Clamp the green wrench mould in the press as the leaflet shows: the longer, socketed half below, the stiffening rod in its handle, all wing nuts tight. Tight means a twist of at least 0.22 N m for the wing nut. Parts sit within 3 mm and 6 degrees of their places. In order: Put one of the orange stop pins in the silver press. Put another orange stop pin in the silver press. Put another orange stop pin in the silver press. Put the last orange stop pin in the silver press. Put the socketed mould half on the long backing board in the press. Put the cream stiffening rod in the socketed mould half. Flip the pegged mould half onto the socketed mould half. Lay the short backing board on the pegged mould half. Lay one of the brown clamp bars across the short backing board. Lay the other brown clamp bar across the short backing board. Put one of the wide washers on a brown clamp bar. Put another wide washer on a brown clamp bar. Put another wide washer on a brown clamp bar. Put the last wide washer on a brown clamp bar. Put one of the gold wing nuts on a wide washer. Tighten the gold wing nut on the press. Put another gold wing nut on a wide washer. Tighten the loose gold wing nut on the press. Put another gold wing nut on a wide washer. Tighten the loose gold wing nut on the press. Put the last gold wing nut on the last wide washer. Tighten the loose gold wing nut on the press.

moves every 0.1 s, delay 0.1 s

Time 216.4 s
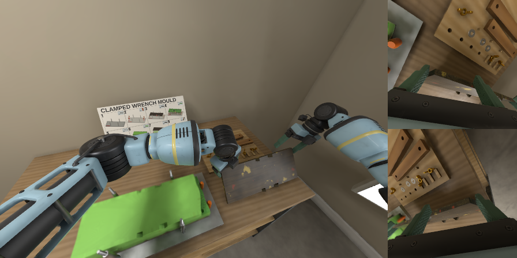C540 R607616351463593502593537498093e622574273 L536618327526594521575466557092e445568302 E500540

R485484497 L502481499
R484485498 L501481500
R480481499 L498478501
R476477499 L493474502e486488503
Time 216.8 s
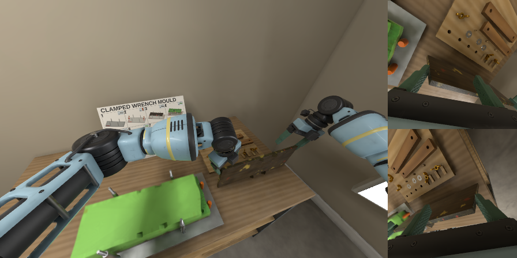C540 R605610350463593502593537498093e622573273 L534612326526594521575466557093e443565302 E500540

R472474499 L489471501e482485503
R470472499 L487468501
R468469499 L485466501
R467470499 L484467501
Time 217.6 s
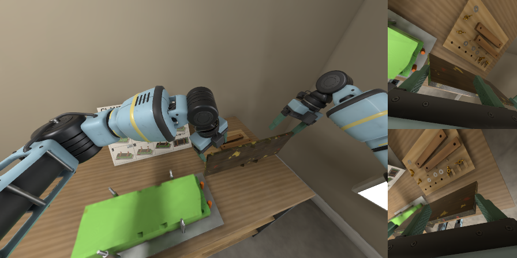C540 R590590350463593502593537498093e620567278 L519592326526594521575466557093e429555304 E500540

hold
hold
R485494498499501504500 L501492502502500496500
R479488496499502504500 L494486502
R469478494499504504500e501491502 L483477503501502496500
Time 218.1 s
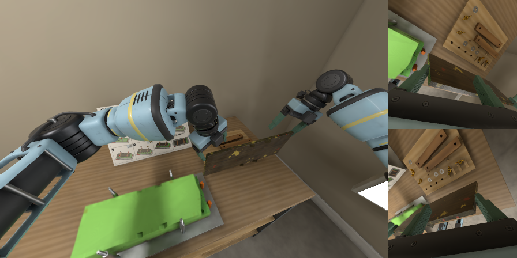C540 R589589350463593502593537497093e620566278 L518591326526594521576466556093e428554304 E500540

R461472492499505504500e500488504 L474470505501504496500
R455470490499506504500e495492506 L467468506501504495500
R450472489499506505500e493491508 L463471505501505496500
R447478488499506505500e494490507 L460477506501505496500
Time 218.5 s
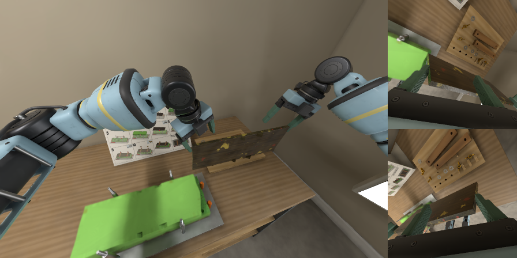C540 R578579347463593505592537491093e620562279 L505580328528594519579466552093e416550302 E500540

R445484487499507504500e491495509 L457483506501506496500
R443490487500507504500e487501511 L456490506501506496500
R443496488500507504500e485504512 L455495506501506497500
R442498487499508504500 L455497506501506497500
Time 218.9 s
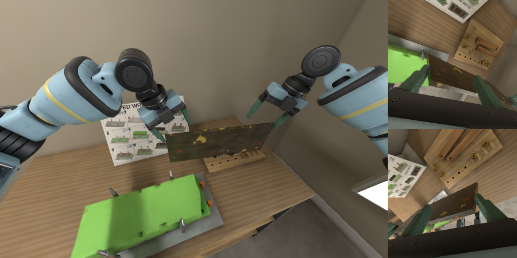C540 R558572343463593509591538482093e616559283 L484574330530594517583466544093e399549296 E500540

R443498487499508504500 L456498505500506496500
R444497487500507504500 L458498505500507496500
R447498488500506504500 L461498505500506497500
R458498491500505505500 L472499503500504497500
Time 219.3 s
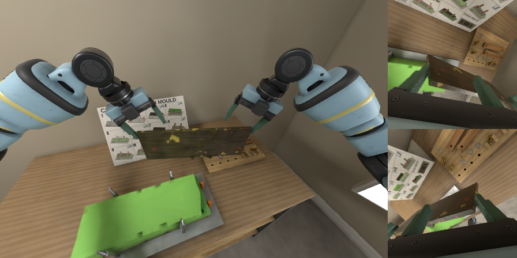C540 R537572338465593512589537472092e608560289 L462573333532594513587465535092e385551286 E500540

R471499494500504504500 L485499501501503497500e488499489
R483499496 L497498500
hold
hold
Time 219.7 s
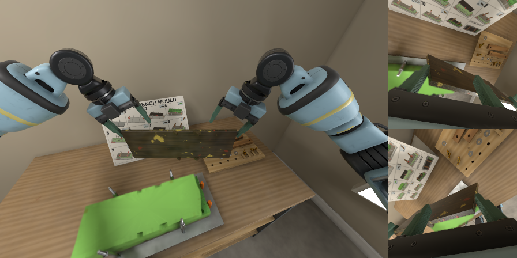C540 R526572335465593514587538468092e603560293 L451573335533594512589465530092e379551281 E500540

hold
hold
B499500502
B499500504
B498500506
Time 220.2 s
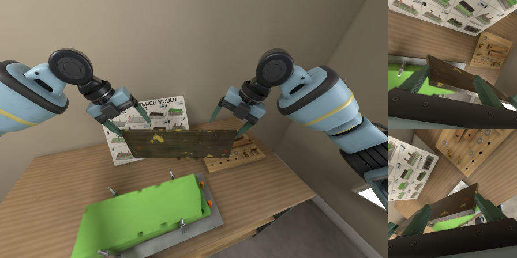C540 R526572335465593514587538468092e603560292 L451573335533594512589465530092e379551281 E500540

B497500508
B496500511
B496500513
B495500514
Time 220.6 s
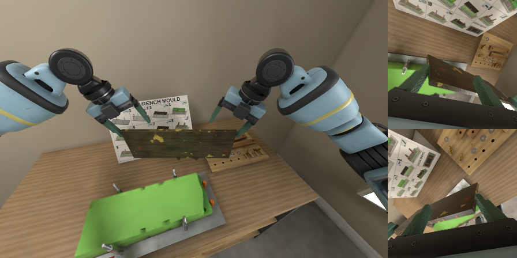C540 R526572335465593514587538468092e602560293 L451573335533594512589465530092e379551281 E500540

B495500515
B495500516
B494500517
B494500516
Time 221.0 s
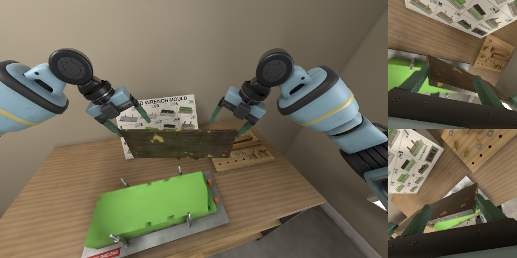C540 R526572335465593514587538468092e603560292 L451573335533594512589465530092e379551282 E500540

B495500516
B495500515
B495500514
B495500513
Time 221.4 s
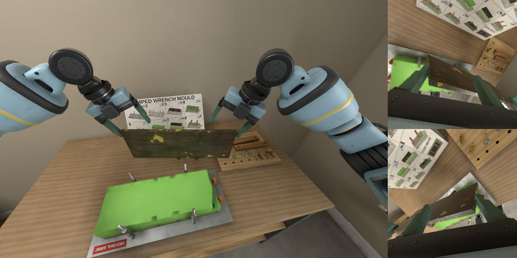C540 R526572335465593514587538468092e603560292 L451573335533594512589465530092e379551282 E500540

B496500511
R493498500 B497500509
B498500506
B499500504
